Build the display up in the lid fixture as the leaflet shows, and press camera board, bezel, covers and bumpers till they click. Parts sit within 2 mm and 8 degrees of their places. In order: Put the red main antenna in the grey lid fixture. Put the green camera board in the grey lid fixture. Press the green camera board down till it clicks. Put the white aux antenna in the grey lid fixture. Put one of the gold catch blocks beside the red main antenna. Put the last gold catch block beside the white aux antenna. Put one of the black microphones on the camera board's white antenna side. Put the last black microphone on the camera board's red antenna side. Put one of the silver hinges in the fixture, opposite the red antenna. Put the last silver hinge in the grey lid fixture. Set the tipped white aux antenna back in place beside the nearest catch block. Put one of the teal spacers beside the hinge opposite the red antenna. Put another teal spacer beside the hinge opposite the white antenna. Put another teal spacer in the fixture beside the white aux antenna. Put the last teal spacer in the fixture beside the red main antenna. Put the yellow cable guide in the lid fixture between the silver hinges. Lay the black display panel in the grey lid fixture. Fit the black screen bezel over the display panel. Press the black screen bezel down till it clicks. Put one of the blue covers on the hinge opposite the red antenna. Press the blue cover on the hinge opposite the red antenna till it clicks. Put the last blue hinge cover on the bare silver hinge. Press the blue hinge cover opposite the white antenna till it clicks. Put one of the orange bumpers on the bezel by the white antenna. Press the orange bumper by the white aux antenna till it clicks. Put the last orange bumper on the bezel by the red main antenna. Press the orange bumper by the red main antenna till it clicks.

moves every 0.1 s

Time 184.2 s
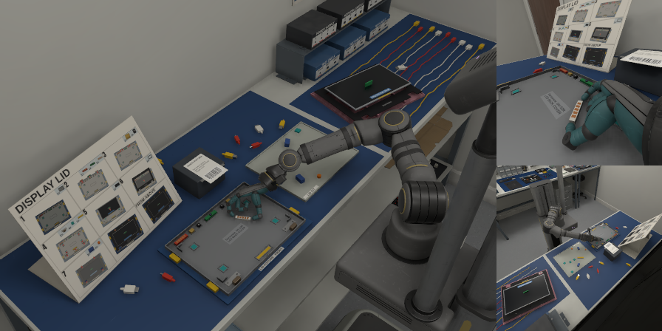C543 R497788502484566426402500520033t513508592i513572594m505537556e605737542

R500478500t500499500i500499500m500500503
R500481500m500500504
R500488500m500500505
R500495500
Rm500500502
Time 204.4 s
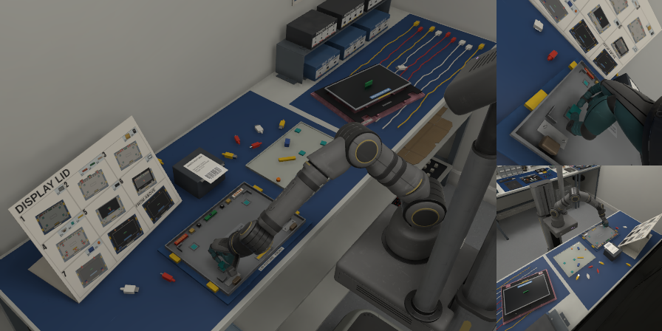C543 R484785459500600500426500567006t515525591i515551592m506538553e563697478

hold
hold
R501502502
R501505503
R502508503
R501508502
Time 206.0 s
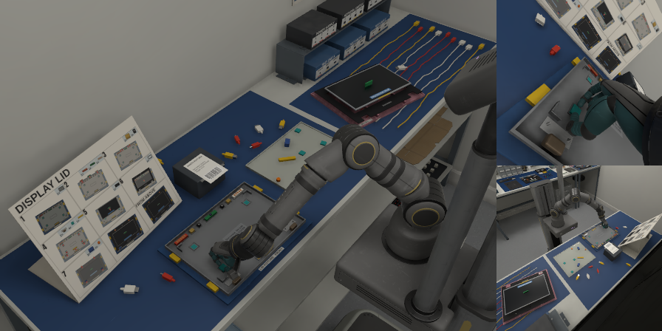C543 R484789460500600500425500566008t515524590i515552592m506538553e562698478

Rt500497500i500503500
Ri500504500
Rt499500500i500504500m500499504
Ri499503500m500499506
Rm500499506
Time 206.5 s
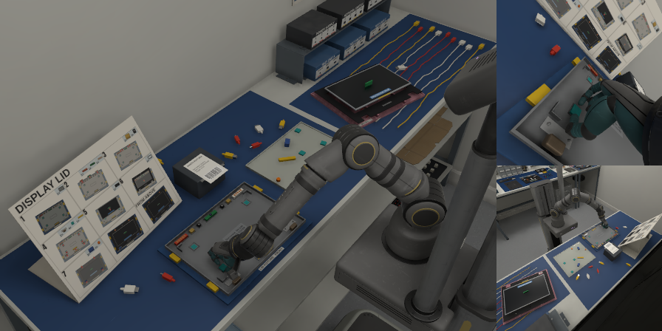C543 R484790460500600500425500566011t514522590i515557592m506536558e562698478

Rm500500505
hold
Rm500500502
hold
Rm500500501
R501497501
R501493501
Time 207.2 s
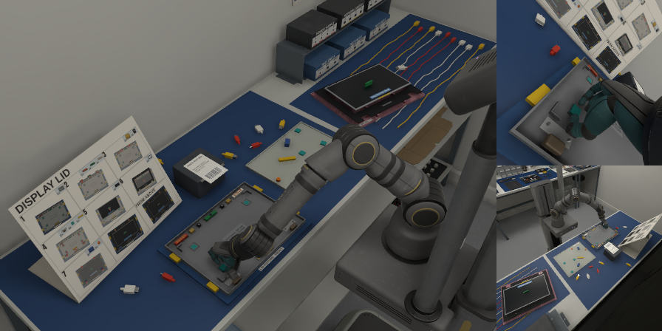C543 R484789460500600500425500566011t514522590i514557592m506536562e562698478

R502487504499501500500t500499500i500501500
R505481511499503500500
R511478525500507500500
R518480542500512500500
R524486557500516500500
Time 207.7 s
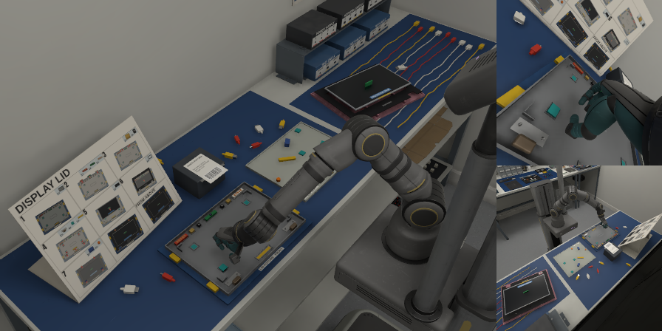C543 R488782469500600500431500573013t514522590i514558592m506536562e567694480

R529492569500519500500e524483517
R532497574500520499500
R533499576500521499500
R533500577500521499500
R533500577500522500500
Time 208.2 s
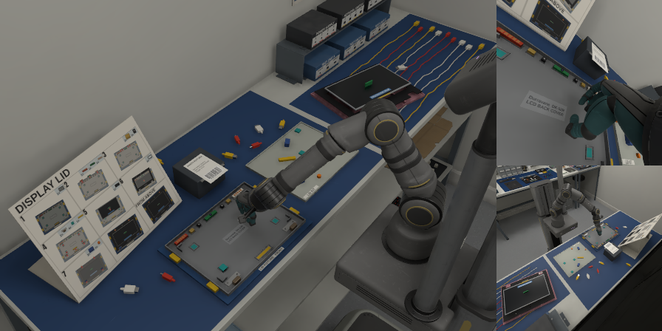C543 R500781499500600499455501589013t514522590i514558592m506536562e576687486

R533499577500522500500
R533499576500521500500
R533499576500521500500
R533500576501521499500
R533500576501521499500
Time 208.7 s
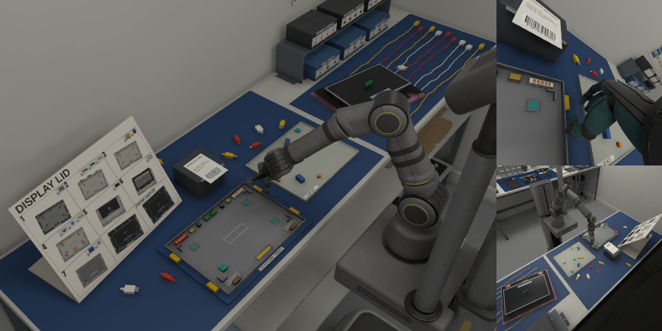C543 R514781531500600499484501599013t514522590i514558592m506536562e581686492

R533500577501521499500
R533500577500521500500e502508525
R533499577500521500500e501511528
R533500576500522500500
R533500576500521500500
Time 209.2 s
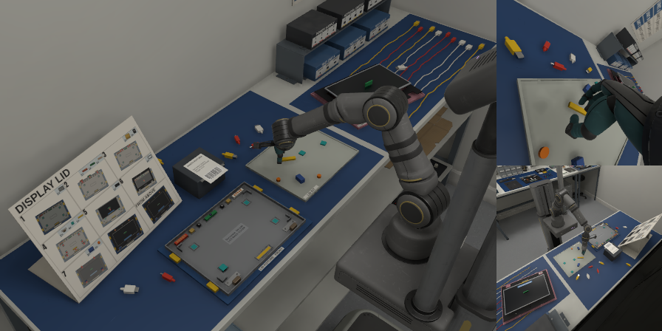C543 R527781562500600499515501599013t514521590i514558592m506536562e582689502

R533500576501521500500
R533500577501521500500
R532500575501521500500
R531500572500520500500
R527502562500517500500
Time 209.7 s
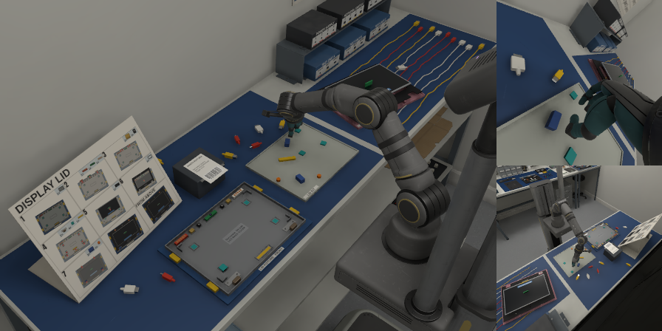C543 R539781594500600499543501590013t514521590i514558592m506536562e580700516

R521506549501514500500
R514509532501509501500
R508510517
R503508507
hold
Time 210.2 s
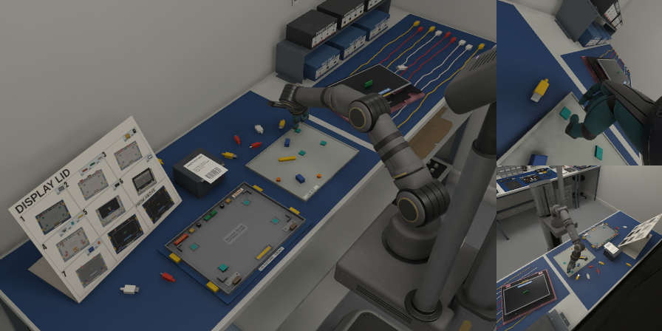C543 R544784604499600499553501585013t514521590i514558592m506536562e579709523

hold
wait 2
R499503500
R499507500
R498512501
R498514501e499508505
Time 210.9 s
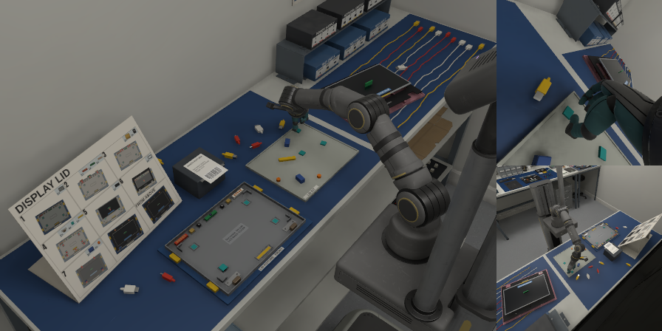C543 R544786605499600500552501585013t514521590i514558592m506536562e578710524

R498515501e499509506
R499513501
R499508501
R500504501
hold
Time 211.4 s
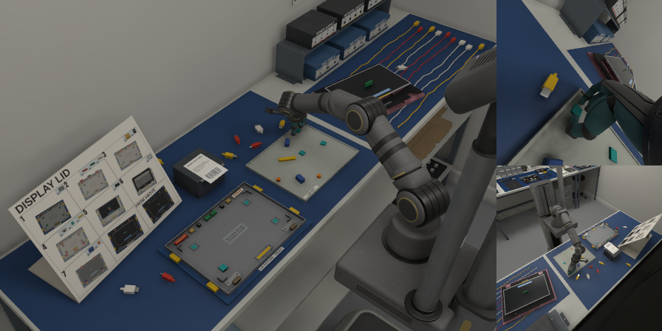C543 R543791605499600500552501585013t514521590i514558592m506536562e578713525

Rt500503500i500497500
Rt501505500i501495500
Ri501495500
Ri501495500
Ri500495500
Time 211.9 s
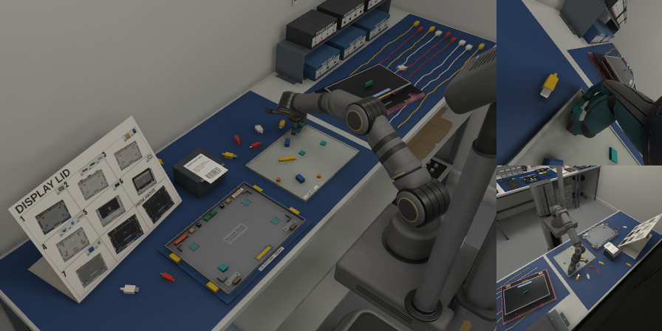C543 R543791605499600500552501585006t515526591i515553592m506536562e578713525

Rt500498499i500498499
Rt500500499i501497498m500500499
Rt500502499i501497498m500500497
Rt500504499i500497499
Ri500497499m500500497
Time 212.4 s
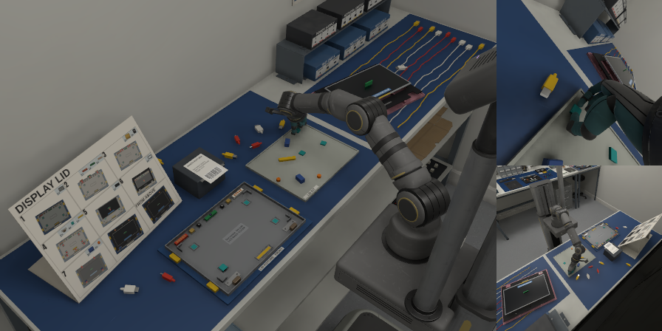C543 R543791605499600500552501585006t515525590i515551591m506537560e578713525

Rt500505498i500496498m500500497
Ri501495498
Rt500506498i501494498m500500497
hold
hold
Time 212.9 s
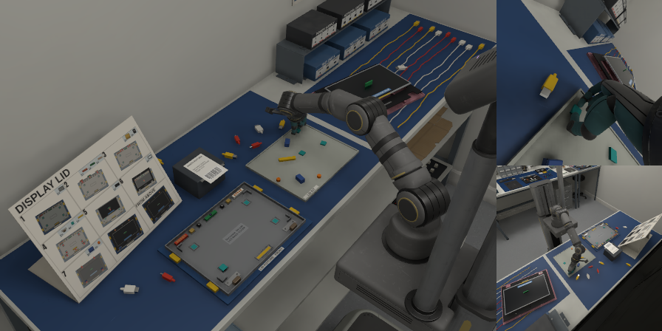C543 R543791605499600500552501585006t514525590i515551592m506537556e578713525

R500497500m500500498
R500492499
R499484494
R497478486500501500500t501507497m500501499
R493476470500502500500
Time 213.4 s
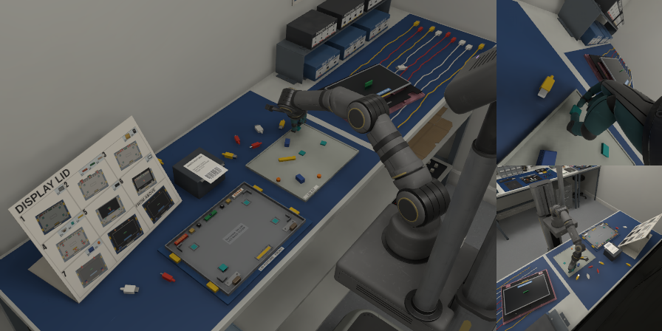C543 R543786602499600500553501585006t514525591i515551592m506537554e578710524

R489477455500503499500
R486484439500503499500
R484490430500504499500
R484496425500504500500
R483498424499504500500
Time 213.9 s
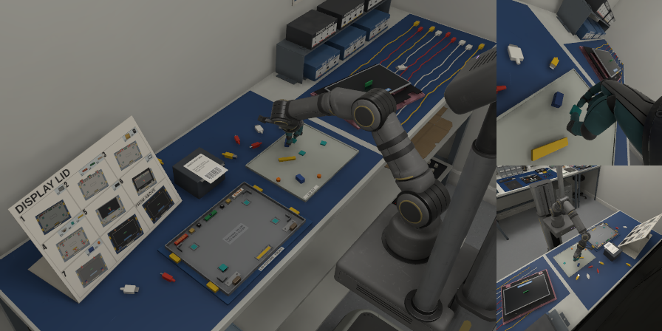C543 R537781577500600501557500582006t515525591i515551592m506538553e578697511

R483500424499504500500e500482472
R482500423
R482500423499504499500
R482500423
R483500423499504499500
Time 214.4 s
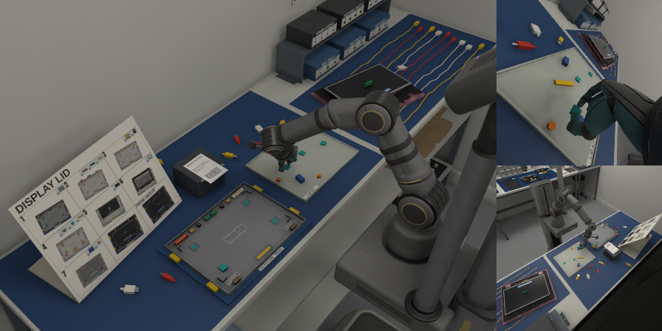C543 R530781545500600500561500579006t515525591i515551592m506538553e577691499

R483500423500504500500
R483500424500504500500
R483500425500504500500
R484501429499504500500
R485503435
